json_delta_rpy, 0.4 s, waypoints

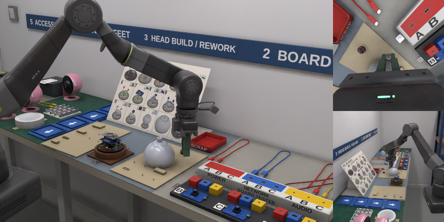R 441 -491 58, 0 0 -100, -80 -60 0, 14. Base. Camera -630 -959 596, 84 43 -33, 45 -89 1

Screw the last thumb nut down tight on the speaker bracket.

{"arm": {"position": {"x": -7.7, "y": 60.5, "z": 66.2}, "rotation": {"roll": -0.1, "pitch": -0.1, "yaw": 32.2}, "grip": 0.09}}
